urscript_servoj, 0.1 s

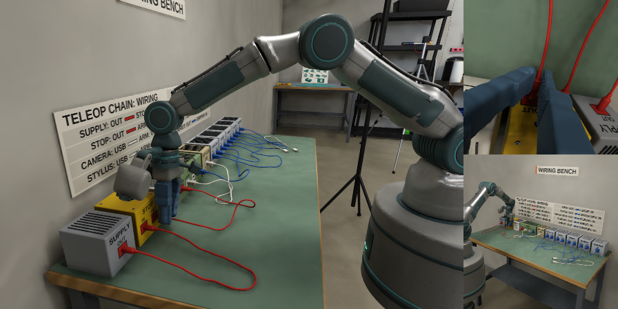R joints -30 51 69 10 58 11, 615 384 864, -4 15 -99, -24 96 15, 9. Torso joints 117. Base. Camera 186 811 1239, 46 -82 -34, -87 -49 0
servoj([-0.5300, 0.8929, 1.2056, 0.1743, 1.0039, 0.1898])
rq_move(230)
set_torso([0.117])
set_base([0.000, 0.000, 0.0000])

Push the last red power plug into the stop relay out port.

servoj([-0.5275, 0.9075, 1.1772, 0.1727, 1.0179, 0.1902])
rq_move(255)
set_base([0.000, 0.000, 0.0001])
